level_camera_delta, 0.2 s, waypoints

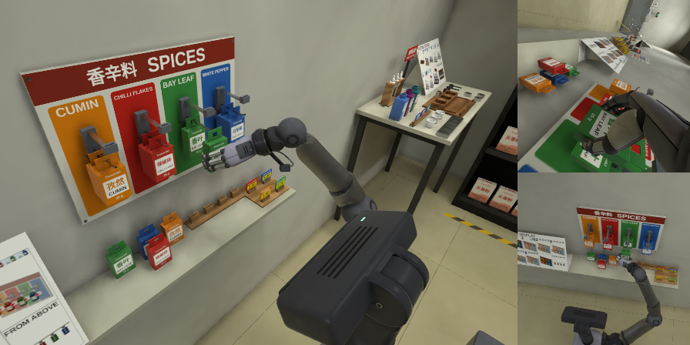R -83 427 643, -63 51 58, -68 -1 -73, 54, tips 12 6 104, 18 73 105, 4 73 106, -11 73 102. Base. Camera 1522, 3 58 81, 100 -4 0

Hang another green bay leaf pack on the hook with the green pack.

R499490507500500500485t499509499i500496500m500496500r500498500 B500500500
